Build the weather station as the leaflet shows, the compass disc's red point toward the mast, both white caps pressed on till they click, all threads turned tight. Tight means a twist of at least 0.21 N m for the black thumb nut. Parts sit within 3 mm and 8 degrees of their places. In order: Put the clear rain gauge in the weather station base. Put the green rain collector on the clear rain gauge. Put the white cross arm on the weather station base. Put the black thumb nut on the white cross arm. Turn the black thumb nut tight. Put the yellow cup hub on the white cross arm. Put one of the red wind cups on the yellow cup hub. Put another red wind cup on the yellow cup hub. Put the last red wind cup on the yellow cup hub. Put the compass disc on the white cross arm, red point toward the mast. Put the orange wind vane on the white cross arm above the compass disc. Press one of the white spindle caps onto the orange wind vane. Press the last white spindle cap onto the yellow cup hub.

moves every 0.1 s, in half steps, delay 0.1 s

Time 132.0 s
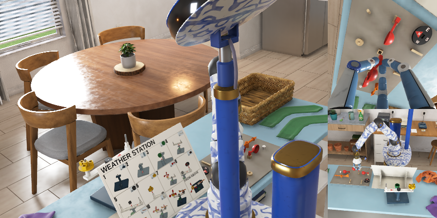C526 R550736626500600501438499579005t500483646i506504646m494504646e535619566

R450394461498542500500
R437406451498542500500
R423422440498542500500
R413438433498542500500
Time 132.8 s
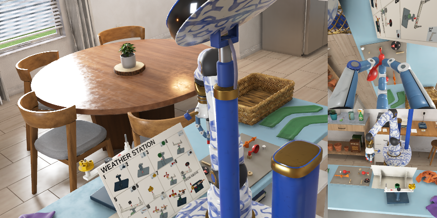C526 R521702603501600500498500600005t500483647i506504646m494503647e527602530

R399466431496542500500
R395466436496542500500
R391466444498542500500
R386464452498542500500
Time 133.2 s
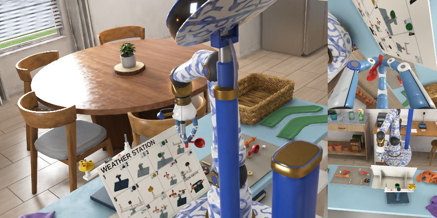C526 R499694587502600499530500595005t500483647i506503646m494503647e529601519

R384464464498542502500
R381466476498544502500
R379466486498544502500
R376466493498542502500
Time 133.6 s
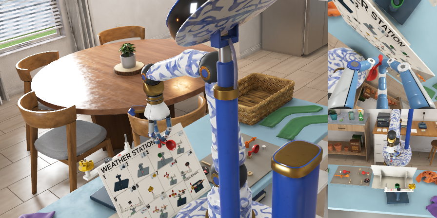C526 R474686579501600498559500581005t500483647i506503646m494503647e525601520

R376468501498542500500
R377468508500542500500
R375468511500542502500
R375472511500542502500
